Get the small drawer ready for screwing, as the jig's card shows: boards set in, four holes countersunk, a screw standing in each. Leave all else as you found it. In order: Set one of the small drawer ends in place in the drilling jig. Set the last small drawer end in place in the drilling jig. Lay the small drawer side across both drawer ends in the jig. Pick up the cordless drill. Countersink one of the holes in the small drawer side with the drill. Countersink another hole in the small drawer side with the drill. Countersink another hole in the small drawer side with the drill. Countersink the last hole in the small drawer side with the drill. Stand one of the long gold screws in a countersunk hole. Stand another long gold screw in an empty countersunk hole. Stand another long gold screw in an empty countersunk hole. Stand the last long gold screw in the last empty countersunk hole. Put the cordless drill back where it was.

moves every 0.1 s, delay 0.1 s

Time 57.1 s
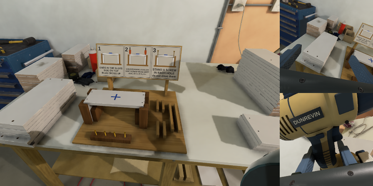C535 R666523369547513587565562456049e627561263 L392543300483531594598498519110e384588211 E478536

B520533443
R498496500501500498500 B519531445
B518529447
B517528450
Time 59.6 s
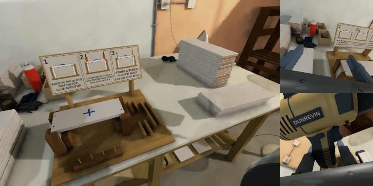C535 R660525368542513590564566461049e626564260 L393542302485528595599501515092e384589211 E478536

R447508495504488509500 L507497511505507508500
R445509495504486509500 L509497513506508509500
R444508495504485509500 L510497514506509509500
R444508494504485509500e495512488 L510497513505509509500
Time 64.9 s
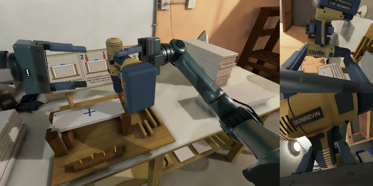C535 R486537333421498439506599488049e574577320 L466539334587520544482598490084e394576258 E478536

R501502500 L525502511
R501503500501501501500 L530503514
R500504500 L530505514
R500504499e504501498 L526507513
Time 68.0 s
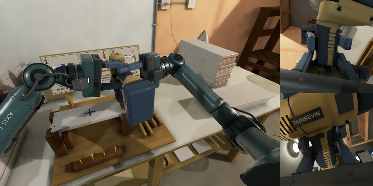C535 R486549333420498440505599489049e577583316 L491552347587522543481598490053e408579269 E478536

R500501501 L500506501
R500501501498500500500 L500506501499500498500
hold
hold
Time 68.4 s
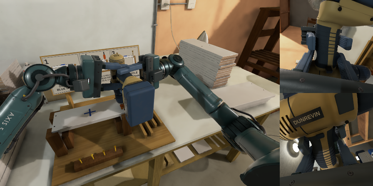C535 R486550334420498439505599489049e576583317 L491552347587522544481598490053e408580269 E478536

hold
hold
hold
R500501502
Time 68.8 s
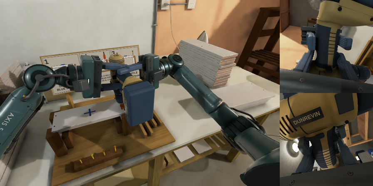C535 R486550334420498439505599489049e576583317 L491552347587522544481598490053e408579269 E478536

L500504502
hold
hold
hold
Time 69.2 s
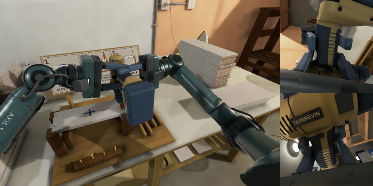C535 R486549334420497439505599489049e576583317 L491552347587522544481598490053e408579269 E478536

hold
hold
hold
hold
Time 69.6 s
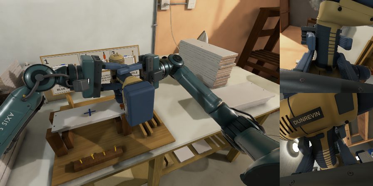C535 R486549334420497439505599489049e576583317 L491552347587522544481598490053e408579269 E478536

hold
hold
hold
hold
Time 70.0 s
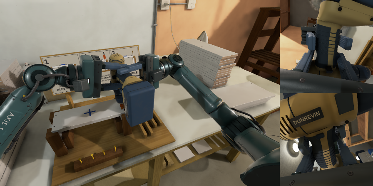C535 R486549334420497439505599489049e576583317 L491552347587522544481598490053e408579269 E478536

hold
hold
hold
hold
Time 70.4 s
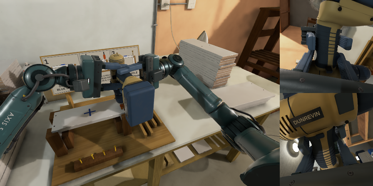C535 R486549334420497439505599489049e576583317 L491552347587522544481598490053e408579269 E478536

hold
hold
hold
hold
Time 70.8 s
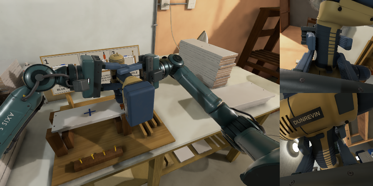C535 R486549334420497439505599489049e576583317 L491552347587522544481598490053e408579269 E478536

hold
hold
hold
hold
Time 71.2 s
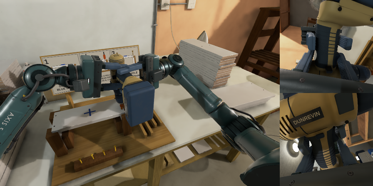C535 R486549334420497439505599489049e576583317 L491552347587522544481598490053e408579269 E478536

hold
hold
hold
hold
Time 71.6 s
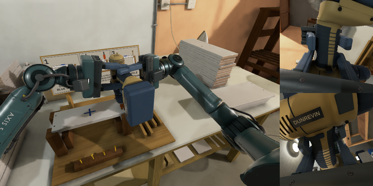C535 R486549334420497439505599489049e576583317 L491552347587522544481598490053e408579269 E478536

hold
hold
hold
hold
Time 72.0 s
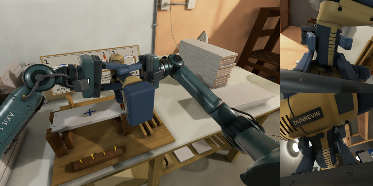C535 R486549334420497439505599489049e576583317 L491552347587522544481598490053e408579269 E478536

hold
hold
hold
hold
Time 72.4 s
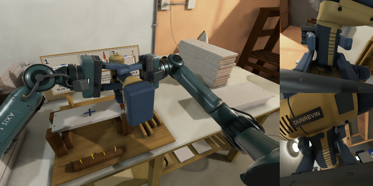C535 R486549334420497439505599489049e576583317 L491552347587522544481598490053e408579269 E478536

hold
hold
hold
hold
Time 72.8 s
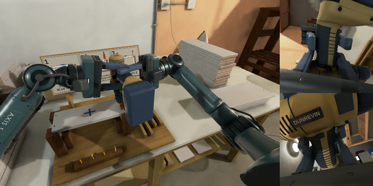C535 R486550334420497439505599489049e576583317 L491552347587522544481598490053e408579269 E478536

hold
hold
hold
hold
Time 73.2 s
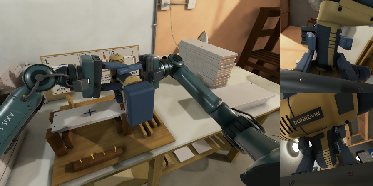C535 R486550334420497439505599489049e576583317 L491552347587522544481598490053e408579269 E478536

hold
hold
hold
hold
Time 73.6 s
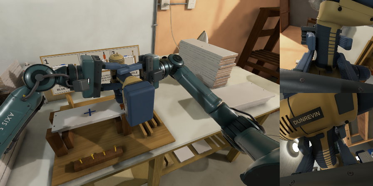C535 R486550334420497439505599489049e576583317 L491552347587522544481598490053e408579269 E478536

hold
hold
hold
hold
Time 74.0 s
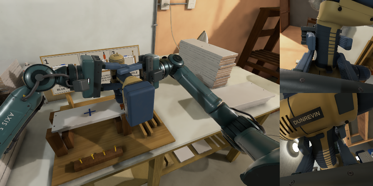C535 R486550334420497439505599489049e576583317 L491552347587522544481598490053e408579269 E478536

hold
hold
hold
hold
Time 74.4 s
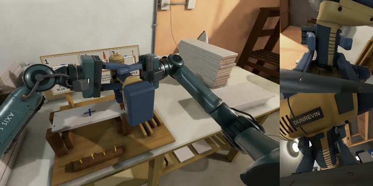C535 R486550334420497439505599489049e576583317 L491552347587522544481598490053e408579269 E478536

L500503501498501498525
R500497501498500501500 L501500501499501499500
R500493499500500501500 L501491499502500499500
R500486499 L500486498
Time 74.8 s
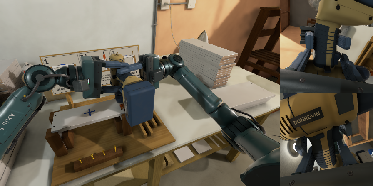C535 R486549334420497440505599488049e576583317 L491552347588521543481598489076e408579269 E478536

R500480499e501491505 L499484499500500500500
R500477502 L499483502
R498481507 L498485507
R493487518 L493491518
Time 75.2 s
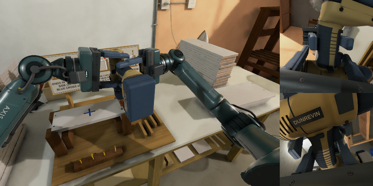C535 R486543334420497439505599488049e575579319 L490545348588521543481598490078e409575272 E478536

R489493527 L489497527
R489497526 L489501526
R492498518 L492501519
R496497508 L496499509
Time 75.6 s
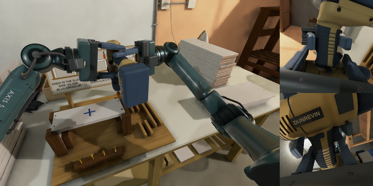C535 R482542345421497439505599488049e566575324 L486544358588521543482598490078e412571275 E478536

hold
R500497499
hold
hold
hold
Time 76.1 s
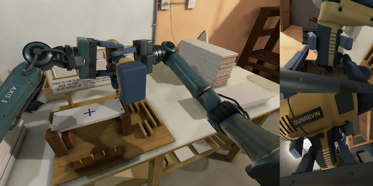C535 R481542346420497440505599488049e565575324 L486544360588521543482598490078e412570276 E478536

R499500500 L500504500
R499504501499500500500 L500508501
R499504500e503500499 L501508501
R500503499 L501505500
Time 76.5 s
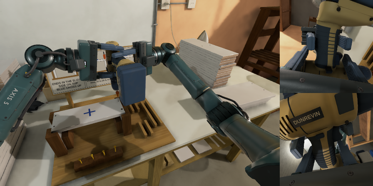C535 R481544347420496440505599487049e565575324 L486547360588521543482598490078e413572275 E478536

R501503499 L500506499
R501507499 L500509499500499500462
R500507499 L500509499
R500506499 L500508499
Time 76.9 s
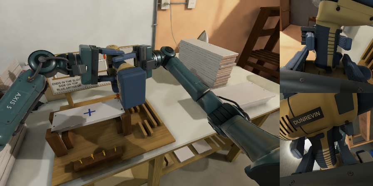C535 R481548347420496440505599487049e566577323 L486550360587521544482598489067e413574274 E478536

R500504499 L500506499
R500504499 L500504499
R500502500498500501500 L500505500499500498500
R500504502496500500500 L500508501
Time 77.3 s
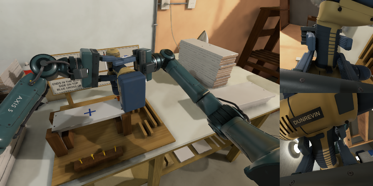C535 R481550347421497439506599488049e566577323 L486552360587522544481598489053e412575274 E478536

L500508502498501498500
L500508502498501498500
hold
R499504503
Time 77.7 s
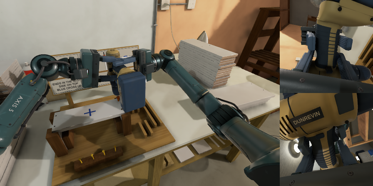C535 R481550347421497439505599488049e565577324 L486552361587522544481598489053e413575275 E478536

hold
hold
hold
R499503503 L500506502
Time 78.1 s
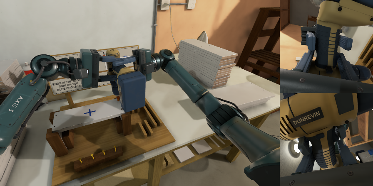C535 R481550347421497439506599488049e565577324 L486552361587522544481598489053e413575275 E478536

R499502503 L500505502
hold
L500504501
Le505507499
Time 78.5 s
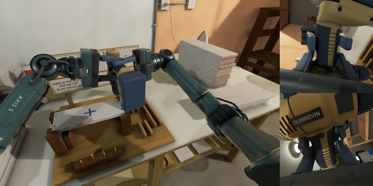C535 R481549347421497439506599488049e565577324 L486552361587522544481598488053e413574275 E478536

hold
hold
hold
hold
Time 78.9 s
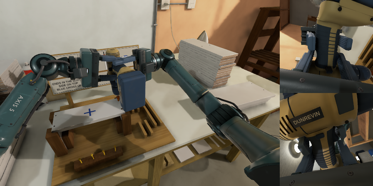C535 R481549347421497439506599488049e565577324 L485552361587522544481598488053e414575275 E478536

hold
hold
hold
hold
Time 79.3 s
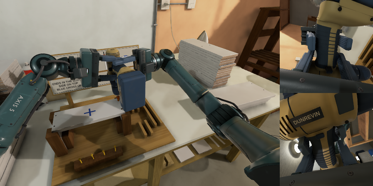C535 R481549347421497439506599488049e565577324 L485552361587522544481598488053e414575275 E478536

hold
hold
hold
hold
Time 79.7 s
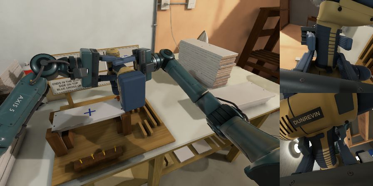C535 R481549347421497439506599488049e565577324 L485552361587522544481598488053e414575275 E478536

hold
hold
hold
hold
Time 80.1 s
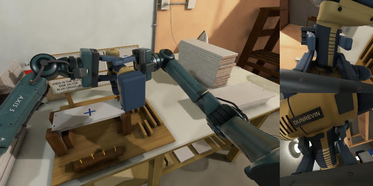C535 R481549347421497439506599488049e565577324 L485552361587522544481598488053e414575275 E478536

hold
hold
hold
hold
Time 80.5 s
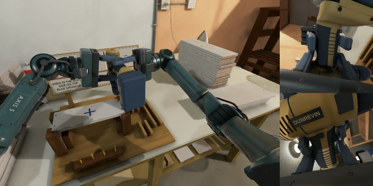C535 R481549347421497439506599488049e565577324 L485552361587522544481598488053e414575275 E478536

hold
hold
hold
hold
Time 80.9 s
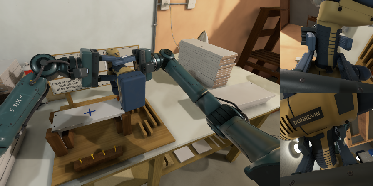C535 R481549347421497439506599488049e565577324 L485552361587522544481598488053e414575275 E478536

hold
hold
hold
hold
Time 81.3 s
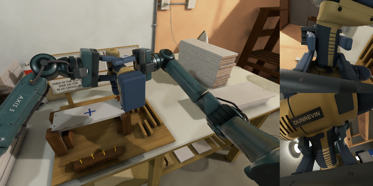C535 R481549347421497439506599488049e565577324 L485552361587522544481598488053e414575275 E478536

hold
hold
hold
hold
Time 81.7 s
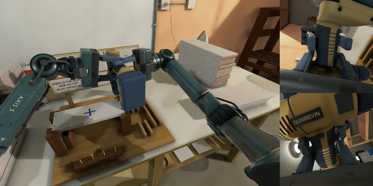C535 R481549347421497439506599488049e565577324 L485552361587522544481598488053e414575275 E478536

hold
hold
hold
hold
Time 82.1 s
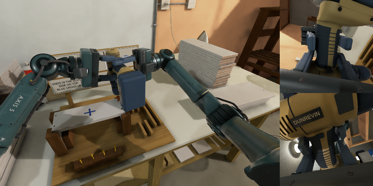C535 R481549347421497439506599488049e565577324 L485552361587522544481598488053e414575275 E478536

hold
hold
hold
hold
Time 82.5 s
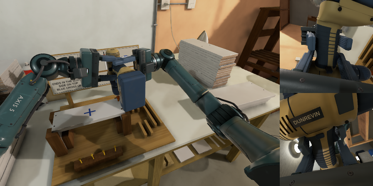C535 R481549347421497439506599488049e565577324 L485552361587522544481598488053e414575275 E478536

hold
hold
hold
hold
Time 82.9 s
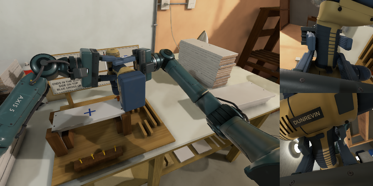C535 R481549347421497439506599488049e565577324 L485552361587522544481598488053e414575275 E478536

hold
hold
hold
hold
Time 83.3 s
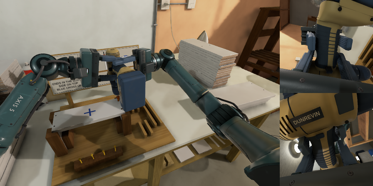C535 R481549347421497439506599488049e565577324 L485552361587522544481598488053e414575275 E478536

R500502501 L500504501499500498525
R500498500498500501500 L500500500500500499500
R500493499499500501500 L500491499502500499500
R500486499 L501485498
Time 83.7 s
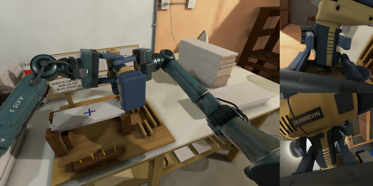C535 R481549347421496439505599487049e565577323 L486551360587521544482598489078e413575274 E478536

R499480498500500501500 L499483498
R492478495501501501500 L493484495500501500500
R483482492501502501500e495494503 L484487492500502500500
R469487486501502502500e488499502 L471491487500503500500
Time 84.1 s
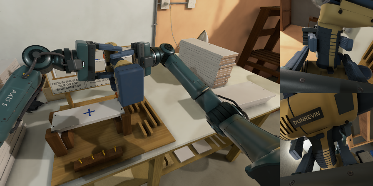C535 R477542346420496441505599487049e564575324 L482545359588521543482598489078e411572275 E478536

R458493483501503501500e482503501 L460494482500504500500
R453494481500504501500e478503501 L454497480500504500500
R452495481500504501500e477502501 L454498480501504500500
R451496481500504501500e475501500 L455499479500504500500
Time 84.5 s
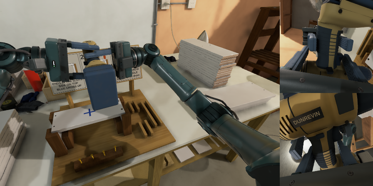C535 R458541338417496445504599487049e555576324 L463543351590521538482598491078e402572268 E478536

R451497481500504500500 L454500479500505500500
R451498481501504500500 L453501480500505500500
R452499481501504501500 L454502480500504500500
R455500482501504501500 L457502481500504500500
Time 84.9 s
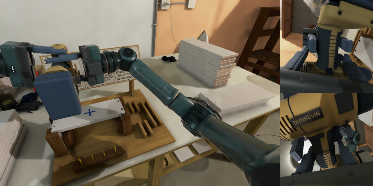C535 R436541330413496450503599486049e542577323 L443543342592520532481598492078e394572261 E478536

R458500483500504500500e475496497 L460503483500504500500
R467500487500503500500e481495498 L469503486500503501500
R477499491501502501500 L479502490500502501500
R489498496501502501500 L490500495
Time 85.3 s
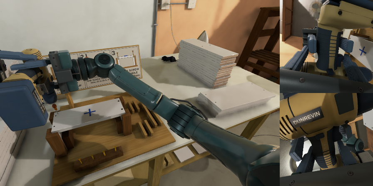C535 R421542324411496454502599486049e533576322 L429545336594521528481598493078e389570257 E478536

L498499498
hold
hold
R502497498501500500500 L501500498501501500500
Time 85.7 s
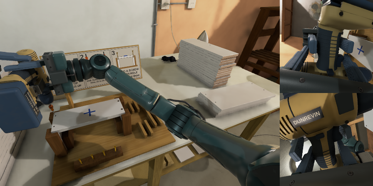C535 R420542324411496455502599486049e533576322 L428545336594521528480598493078e389570256 E478536

R503497496502500500500 L501501498502501500500
R502498497 L501503498
R501501498 L501504499
R500505499 L501506499
